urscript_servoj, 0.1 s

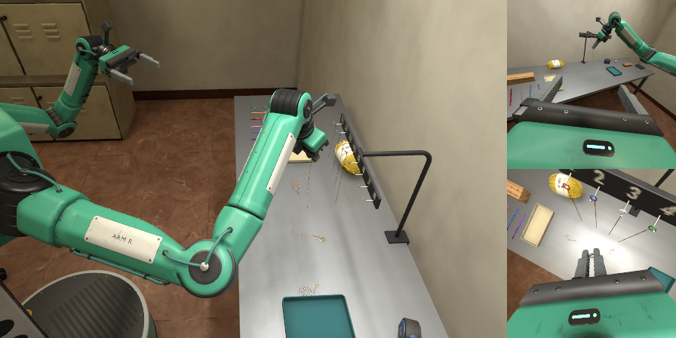R joints 68 67 -41 89 -112 92 21, 655 -555 271, 46 -7 -88, -14 -99 0, 9. L joints 47 20 -22 119 -98 68 -13, 542 8 356, 22 -96 -17, -97 -22 -1, 110. Torso joints 578. Camera 12 -923 865, 56 50 -66, 67 -74 0
servoj([1.1795, 1.1646, -0.7106, 1.5619, -1.9504, 1.6076, 0.3752]) # right
rq_move(233) # right
servoj([0.8178, 0.3488, -0.3769, 2.0728, -1.7134, 1.1859, -0.2258]) # left
rq_move(0) # left
set_torso([0.578])

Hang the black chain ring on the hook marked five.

servoj([1.1670, 1.2529, -0.6772, 1.6431, -1.9812, 1.5875, 0.4980]) # right
rq_move(235) # right
